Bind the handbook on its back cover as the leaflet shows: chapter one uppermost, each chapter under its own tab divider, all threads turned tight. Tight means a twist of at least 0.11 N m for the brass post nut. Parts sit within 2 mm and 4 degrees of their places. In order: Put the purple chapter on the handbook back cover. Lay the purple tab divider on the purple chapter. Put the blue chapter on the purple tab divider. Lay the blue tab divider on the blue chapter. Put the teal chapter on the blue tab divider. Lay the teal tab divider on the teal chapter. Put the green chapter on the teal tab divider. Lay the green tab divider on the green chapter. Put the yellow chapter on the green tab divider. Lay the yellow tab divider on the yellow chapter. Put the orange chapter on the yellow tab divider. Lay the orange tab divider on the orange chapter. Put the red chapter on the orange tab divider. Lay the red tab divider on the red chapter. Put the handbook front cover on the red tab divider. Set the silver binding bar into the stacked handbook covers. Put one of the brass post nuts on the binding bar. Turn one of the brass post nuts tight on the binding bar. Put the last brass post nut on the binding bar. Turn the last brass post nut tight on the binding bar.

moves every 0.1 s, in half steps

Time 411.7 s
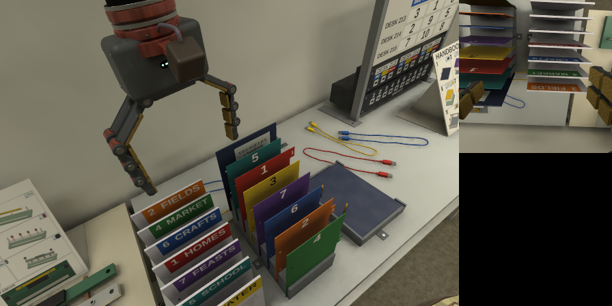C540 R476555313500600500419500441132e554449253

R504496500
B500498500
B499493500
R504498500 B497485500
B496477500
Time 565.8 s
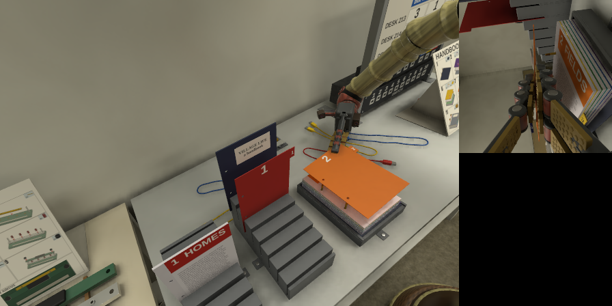C540 R561625385453512412512599507000e627536385

R502518500
R502508498
hold
hold
hold
R502498500
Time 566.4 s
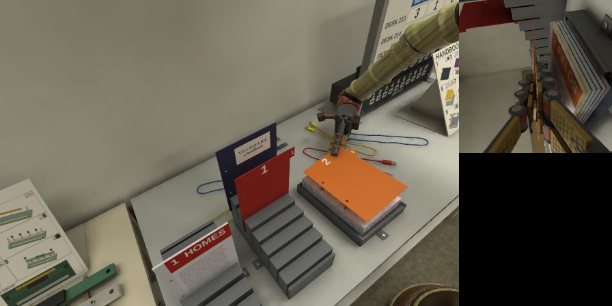C540 R561627385453512412512599508000e627538385

R502500500
R502506500
R502510498
R502512498
R502512498
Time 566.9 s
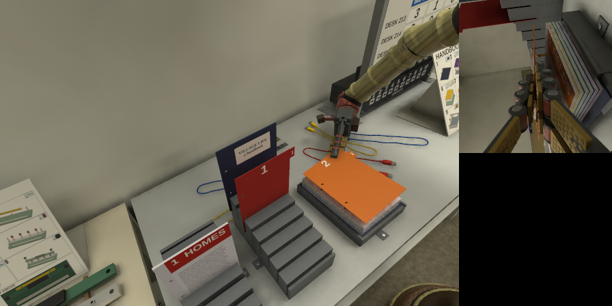C540 R561630385453512412512599507000e627541386

R502512498
R502512498
Re502534494
R502500500
hold
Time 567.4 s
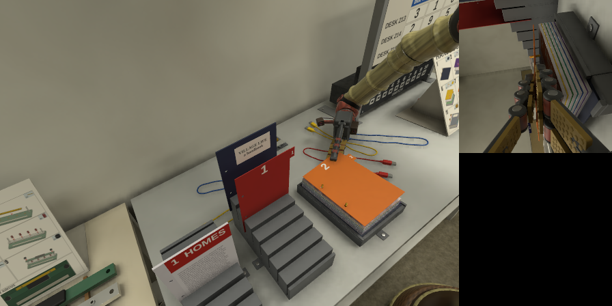C540 R561633385454512412512599508000e627544386

hold
R502498498
R502500498500500498510
R502500498500500498506e502524498
R502498498500500500500
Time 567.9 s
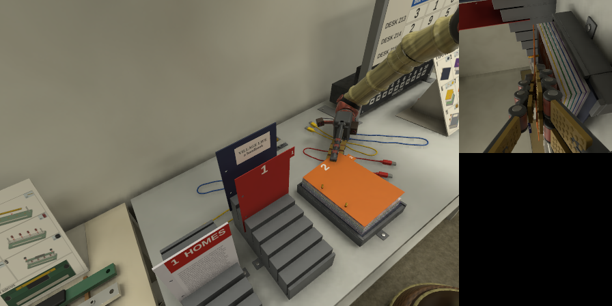C540 R561633385454513412513599508002e627544385

hold
hold
hold
R504496500
R508496508508500496500
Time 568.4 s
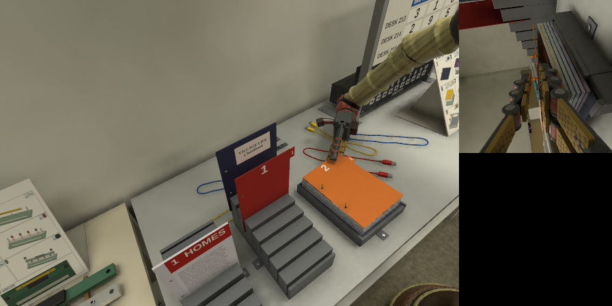C540 R561633385454513412513599508012e627545385

R512494518518500490500
R514490528528500486500
R518490530532500484500
R518490532536500481500
R520490532536500481500
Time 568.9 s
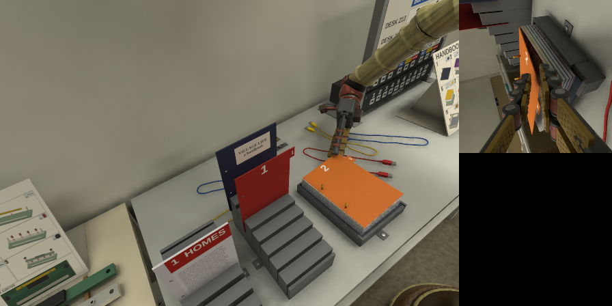C540 R565632392457540419526591532012e630531383

R518490532536498481500
R516486528534498484500
R504460512530498492500
R494430488522496502500
R477414458518492512500
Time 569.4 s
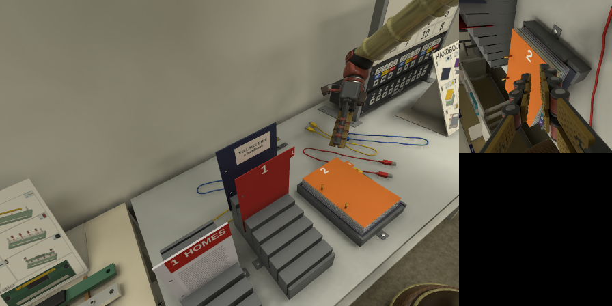C540 R566623395461561431531579553012e632512375

R465418437518490518500
R455428423518488522500
R453434419518488524500
R451438417518488524500
R451440415518488526500
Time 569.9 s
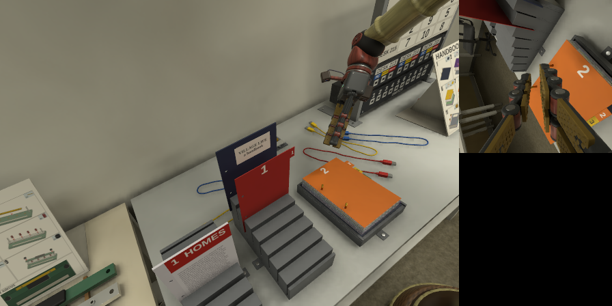C540 R553606375455565438510572568012e632492357

R453442413520488526500
R455444411520488526500
R451446411520486526500
R447450413520486526500
R441452417520488528500
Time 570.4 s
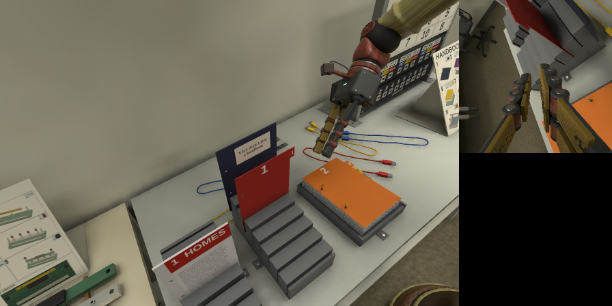C540 R540594353447565445487558581012e634479338

R439454417520488528500
R433456421520488528500
R427456425520488528500
R421458429520488528500
R417458433520488528500
